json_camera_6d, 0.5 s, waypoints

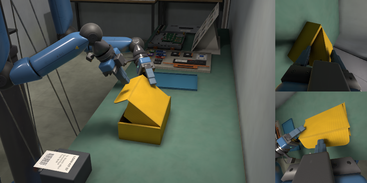R -47 -42 1045, 48 67 57, -27 73 -63, 0. L 56 -20 1178, 28 86 -42, 17 -47 -87, 69. Base. Camera 657, -2 -88 -47
{"right": {"position": [-0.047, -0.042, 1.045], "rotation": [0.834, -0.150, -0.530, -0.268, 0.730, -0.628], "gripper": 0.000}, "left": {"position": [0.056, -0.020, 1.178], "rotation": [0.945, -0.172, 0.278, 0.168, -0.472, -0.865], "gripper": 0.069}, "base": [0.000, 0.000, 0.000]}

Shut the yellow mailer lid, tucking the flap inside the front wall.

{"right": {"position": [-0.053, -0.012, 1.061], "rotation": [0.817, -0.133, -0.562, -0.307, 0.725, -0.617], "gripper": 0.000}, "left": {"position": [0.056, -0.017, 1.179], "rotation": [0.946, -0.172, 0.274, 0.167, -0.465, -0.869], "gripper": 0.070}, "base": [0.000, 0.000, 0.000]}
